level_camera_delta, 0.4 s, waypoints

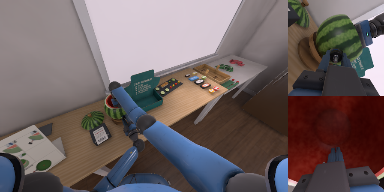R -180 626 457, 3 100 -7, 87 0 49, 4. L -143 642 390, -50 0 87, 53 -79 30, 37. Base. Camera 782, 0 72 70, 100 0 0

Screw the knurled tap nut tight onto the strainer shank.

R500500500500500500503 L500500500493500513492 B500500500
